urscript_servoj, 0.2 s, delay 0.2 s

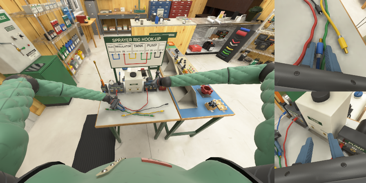R joints 87 50 -118 110 10 -14 -107, 789 -122 230, 54 64 -54, 77 -64 0, 34. L joints 77 42 -126 92 -23 38 -117, 631 133 21, -28 -75 -60, -94 35 0, 23. Torso joints 927. Base. Head -1 48. Camera 146 -2 834, 66 -1 -75, -2 -100 0
servoj([1.5163, 0.8694, -2.0630, 1.9248, 0.1740, -0.2358, -1.8617]) # right
rq_move(175) # right
servoj([1.3365, 0.7271, -2.2077, 1.6120, -0.3968, 0.6589, -2.0471]) # left
rq_move(202) # left
set_torso([0.927])
set_base([0.000, 0.000, 0.0000])
set_head([-0.0226, 0.8366])

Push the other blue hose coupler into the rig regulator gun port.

servoj([1.5169, 0.8668, -2.0642, 1.9202, 0.1759, -0.2327, -1.8612]) # right
servoj([1.3268, 0.7199, -2.2069, 1.6002, -0.4033, 0.6535, -2.0491]) # left
rq_move(203) # left
set_base([0.000, 0.000, -0.0003])
